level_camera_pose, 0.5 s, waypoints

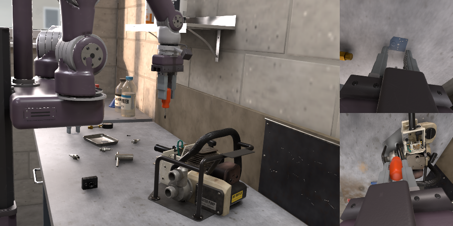R -1 181 1172, 0 100 0, 67 0 74, 25. L -447 482 1822, 0 100 -1, -79 0 -62, 36. Base. Camera 1394, 1 20 98, 100 -5 0
R500545543500600500567500574025 L388620705500600499421500438036 B500500500

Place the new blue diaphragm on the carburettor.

R500545543500600500567500574000 L388621705500600499421500438030
